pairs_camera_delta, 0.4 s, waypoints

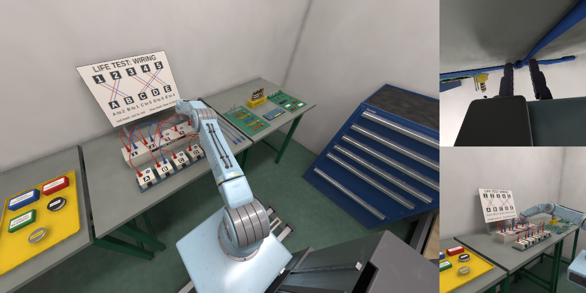R -148 -232 1061, 37 3 93, -84 -40 35, 25. Base. Camera 1497, 0 -67 -74

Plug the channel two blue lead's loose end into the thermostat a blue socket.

position x=+0 y=+1 z=+1 grip=-25 | base forward=+0 left=+0 turn_left=+0.0
